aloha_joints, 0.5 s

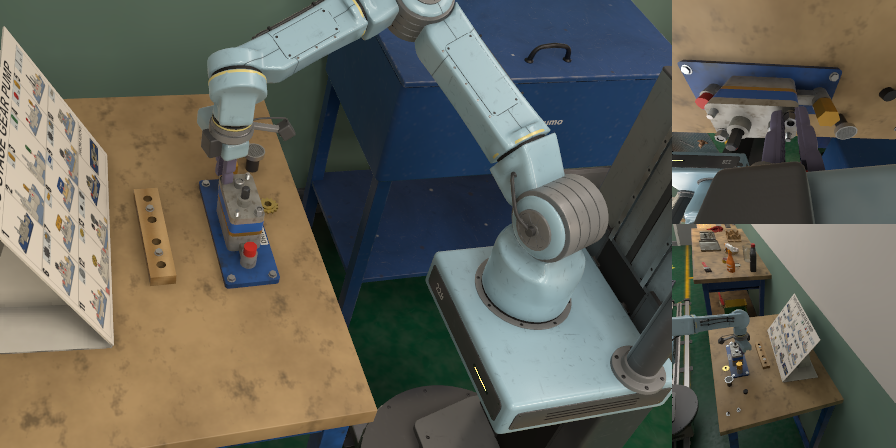R joints -110 -64 -103 99 -91 89 -19, 526 -246 102, 0 1 -100, 26 -96 -1, 12. Torso joints 523. Camera 821 788 1071, -32 -65 -69, -94 28 17
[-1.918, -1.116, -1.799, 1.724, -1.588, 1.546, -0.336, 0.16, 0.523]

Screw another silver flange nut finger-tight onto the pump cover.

[-1.921, -1.129, -1.793, 1.714, -1.613, 1.562, 0.268, 0.00, 0.525]
